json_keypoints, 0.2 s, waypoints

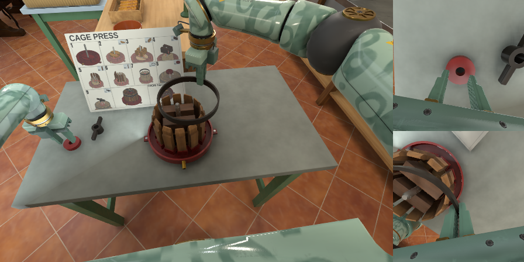R 586 -87 214, 0 -1 -100, 83 -56 1, 5. L 533 416 41, 1 0 -100, 0 -100 0, 35. Base. Camera 123 -9 592, 57 -8 -82, -13 -99 0
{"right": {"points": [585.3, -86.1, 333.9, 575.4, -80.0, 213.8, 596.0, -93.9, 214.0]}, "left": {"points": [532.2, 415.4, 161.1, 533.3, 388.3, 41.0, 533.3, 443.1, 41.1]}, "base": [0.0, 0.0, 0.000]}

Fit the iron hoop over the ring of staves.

{"right": {"points": [586.1, -69.7, 329.8, 578.8, -62.6, 209.8, 593.3, -76.5, 209.8]}, "left": {"points": [531.8, 415.4, 161.3, 533.0, 388.2, 41.2, 533.0, 443.0, 41.3]}, "base": [0.0, -0.2, 0.000]}
